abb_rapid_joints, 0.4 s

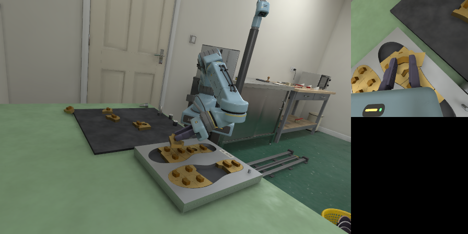R joints -2 63 30 63 -115 100 -89, 754 31 81, 29 -77 -57, -94 -34 -2, 26. Torso joints 402. Camera 1356 172 336, -92 -25 -31, -31 94 17
MoveAbsJ [-2.3,63.1,29.8,62.9,-115.1,99.7,-89.0], vmax, fine, tool0;
g_MoveTo 25.5;
Set_torso [402.2];

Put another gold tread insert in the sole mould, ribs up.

MoveAbsJ [-6.2,67.5,33.5,56.2,-119.1,82.2,-95.2], vmax, fine, tool0;
g_MoveTo 0.0;
